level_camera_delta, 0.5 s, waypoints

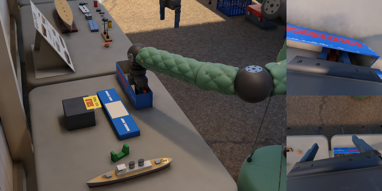R 122 583 1541, 0 100 0, 51 0 -86, 110. L -22 818 1240, 1 100 0, 33 -1 -95, 32. Camera 836, 0 55 84, 100 0 0

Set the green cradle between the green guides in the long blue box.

R500499500500500500500 L500451500500500500500
